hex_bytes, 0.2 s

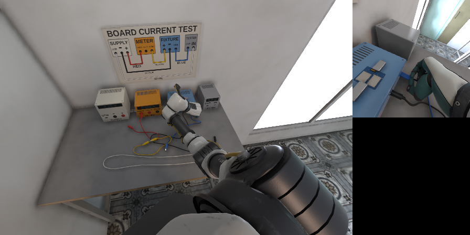R 93 660 617, -5 94 33, 99 0 17, 0, tips 16 38 106, 19 53 108, 6 45 64, -10 41 57, -22 41 52. Base. Head -40 49. Camera 685, 0 75 66, 100 0 0

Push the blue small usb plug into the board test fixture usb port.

7BB80E7F0800800800EB37F376A83B7E18C68238008058338017F882E8007EC83F8037FE804800800
